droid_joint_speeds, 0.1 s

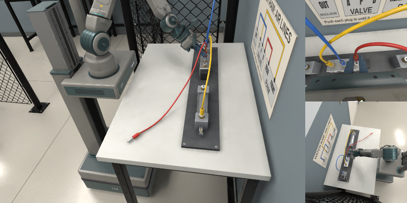R joints -61 31 -53 134 -26 -21 50, 563 96 986, 72 1 -70, 1 -100 0, 14. Torso joints 548. Base. Camera 586 -910 1542, -23 73 -64, 97 21 -11

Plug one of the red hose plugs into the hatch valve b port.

[-0.02, 0.24, 0.00, 0.06, 0.20, -0.26, -0.03, 1.00, 0.000, 0.000, 0.000, 0.00]
